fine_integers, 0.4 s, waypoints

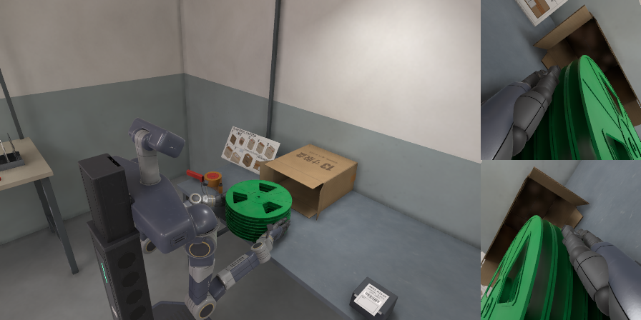R 549 -96 80, 44 90 -1, 87 -43 -23, 30, tips 55 105 72, 27 145 95, 4 154 101, -18 146 96, -41 126 81. L 549 107 80, 45 -89 -1, -87 -44 22, 30, tips 55 -105 73, 27 -144 97, 5 -155 101, -18 -146 95, -41 -125 82. Base. Camera -329 -833 996, 60 65 -46, 74 -67 2
54906,-9580,8026,-15982,-7623,-13661,2955,5469,10498,7238,2662,14469,9516,422,15437,10080,-1751,14603,9564,-4057,12617,8066,54887,10688,8038,16026,-7589,13763,2958,5478,-10479,7287,2694,-14391,9651,517,-15482,10062,-1779,-14641,9543,-4054,-12544,8161,0,0,0

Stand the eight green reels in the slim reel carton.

54339,-8277,9123,-15357,-8146,-13939,2906,5570,10312,7579,2634,14300,9743,442,15262,10251,-1800,14427,9834,-3876,12028,8796,54228,9249,9072,15370,-8133,13959,2971,5599,-10351,7512,2692,-14373,9673,312,-15226,10220,-1787,-14342,9893,-3983,-12100,8707,2,6,-1
